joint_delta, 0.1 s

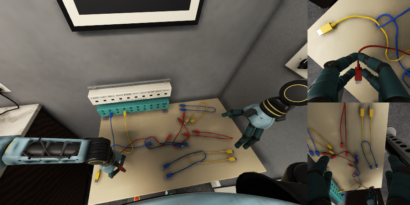R joints 61 119 -70 135 110 -70 -156, 282 -371 1021, 5 26 -96, -98 19 0, 112, tips 18 -66 131, 19 66 131, -19 66 131, -19 -66 131. L joints 77 48 -118 134 55 -70 -123, 271 140 844, 1 0 -100, 79 -61 1, 0, tips 19 4 131, 19 -7 132, -19 -13 130, -19 12 130. Torso joints 753. Base. Camera 128 -14 1448, 63 -11 -77, -17 -99 0

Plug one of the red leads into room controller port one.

R499499500499499500501500t500500500i500500500m500500500r500500500 L498587522494525504602500t500472480i500540467m500537474r500463473 B500500500
